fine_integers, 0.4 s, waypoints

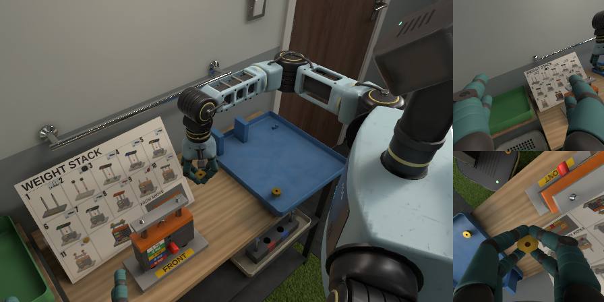R 454 -131 223, -1 0 -100, 88 47 -1, 0, tips 20 -6 129, 19 7 130, -19 10 130, -19 -12 131. L 444 322 416, 77 -63 -7, -62 -72 -32, 112, tips 19 66 131, 19 -66 131, -19 -66 131, -19 66 131. Base. Camera 190 451 871, 24 -71 -66, -94 -34 3
45396,-13075,22321,-16079,-26912,111,0,1968,-601,12921,1857,666,13036,-1857,976,13009,-1857,-1175,13053,44391,32166,41627,18735,-10304,19545,11170,1855,6612,13103,1857,-6611,13102,-1857,-6611,13102,-1857,6616,13100,0,0,0

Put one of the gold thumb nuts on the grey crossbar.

48345,-7265,24149,-13362,-28408,73,0,1860,271,12525,1857,-1090,12137,-1857,-629,12230,-1857,717,12153,44367,32264,41607,18712,-10328,19554,11170,1855,6612,13103,1857,-6616,13100,-1857,-6616,13100,-1857,6616,13100,-1,18,3
